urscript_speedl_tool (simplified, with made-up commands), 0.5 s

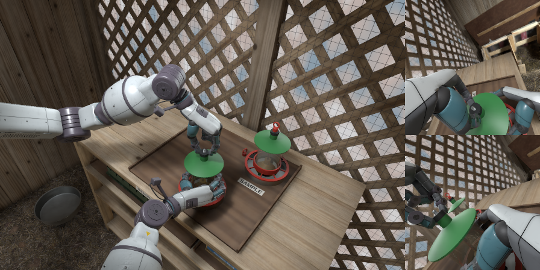R 16 720 630, 15 31 94, 99 0 -15, 90, tips 21 5 153, 30 117 156, 6 114 154. L 19 602 647, 0 100 1, -97 0 23, 10, tips 24 -37 153, 23 -80 155, 9 -55 80. Base. Camera 823, 1 64 77, 100 -2 0

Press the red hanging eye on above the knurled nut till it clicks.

right: speedl(in_tool([0.000, 0.000, 0.000, 0.00, 0.00, 0.00]), a=5)
right: rq_move(93)
right: set_thumb([0.000, 0.000, 0.000])
right: set_index([0.000, 0.000, 0.000])
right: set_middle([0.000, 0.000, 0.000])
left: speedl(in_tool([0.000, 0.000, 0.000, 0.00, 0.00, 0.00]), a=5)
left: rq_move(0)
left: set_thumb([0.004, 0.134, 0.007])
left: set_index([0.016, -0.128, 0.007])
left: set_middle([-0.001, -0.147, 0.140])
set_base([0.000, 0.000, 0.000])
